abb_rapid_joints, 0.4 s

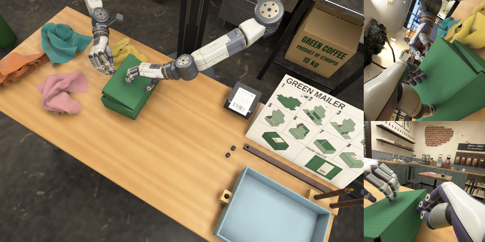R joints -12 63 -22 111 131 17 -43, 517 -312 106, 55 45 -70, 83 -24 50, 0, tips 14 46 121, 24 51 126, 3 50 125, -12 51 122, -27 53 109. L joints 72 6 -102 63 -27 25 71, 563 -192 102, 27 -48 -84, 31 87 -39, 58, tips 15 -11 124, 21 -85 125, 4 -83 125, -13 -83 122, -28 -84 109. Torso joints 754. Base. Camera 1080 -24 884, -43 2 -90, -10 99 7
T_ROB_R: MoveAbsJ [-11.5,63.3,-21.6,111.1,130.9,16.7,-43.0], vmax, fine, tool0;
T_ROB_R: g_MoveTo 0.0;
T_ROB_R: Set_thumb [13.6,46.4,120.5];
T_ROB_R: Set_index [23.7,50.6,125.8];
T_ROB_R: Set_middle [3.3,49.6,125.2];
T_ROB_R: Set_ring [-12.4,50.6,121.5];
T_ROB_R: Set_little [-27.4,53.1,108.9];
T_ROB_L: MoveAbsJ [72.1,5.8,-102.4,62.8,-26.9,25.3,70.9], vmax, fine, tool0;
T_ROB_L: g_MoveTo 58.1;
T_ROB_L: Set_thumb [14.7,-10.7,124.5];
T_ROB_L: Set_index [20.9,-84.9,125.3];
T_ROB_L: Set_middle [3.6,-82.6,125.3];
T_ROB_L: Set_ring [-12.6,-83.3,121.8];
T_ROB_L: Set_little [-27.5,-84.2,109.1];
Set_torso [753.9];
Set_base [0.0,0.0,0.0];

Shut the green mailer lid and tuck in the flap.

T_ROB_R: MoveAbsJ [-11.3,64.0,-21.8,111.5,131.5,17.0,-43.0], vmax, fine, tool0;
T_ROB_R: g_MoveTo 0.6;
T_ROB_R: Set_thumb [12.6,42.4,120.5];
T_ROB_R: Set_index [23.7,50.9,126.3];
T_ROB_R: Set_middle [3.3,50.1,125.2];
T_ROB_R: Set_ring [-12.4,51.3,121.5];
T_ROB_R: Set_little [-27.4,53.7,108.9];
T_ROB_L: MoveAbsJ [66.9,7.2,-96.0,60.2,-25.1,30.0,64.8], vmax, fine, tool0;
T_ROB_L: g_MoveTo 71.0;
T_ROB_L: Set_thumb [14.6,-3.9,124.4];
T_ROB_L: Set_index [20.9,-90.7,125.2];
T_ROB_L: Set_middle [3.6,-90.3,125.3];
T_ROB_L: Set_ring [-12.6,-90.0,121.8];
T_ROB_L: Set_little [-27.7,-90.6,109.0];
